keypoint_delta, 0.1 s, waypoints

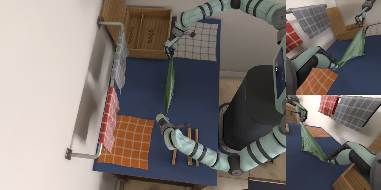R 37 1241 738, 2 89 -45, -91 -17 -38, 0, tips 14 35 105, 19 42 106, 3 38 105. L -9 1239 393, 11 91 40, 72 20 -66, 0, tips 12 -37 105, 18 -43 106, 2 -39 106. Base. Camera 1364, -8 92 38, 100 9 0

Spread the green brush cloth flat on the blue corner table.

R500496508t501520492i497487494m501495497 L498496494t502480492i498516493m502507496 B500500500
